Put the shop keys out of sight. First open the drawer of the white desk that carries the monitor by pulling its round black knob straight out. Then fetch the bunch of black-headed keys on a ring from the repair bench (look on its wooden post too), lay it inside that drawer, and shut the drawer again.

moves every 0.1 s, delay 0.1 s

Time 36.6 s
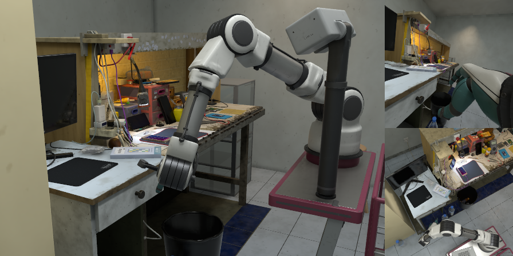C514 R479605522468576557535454581046t515505624i515588625m506543575r490540566e525502509

done
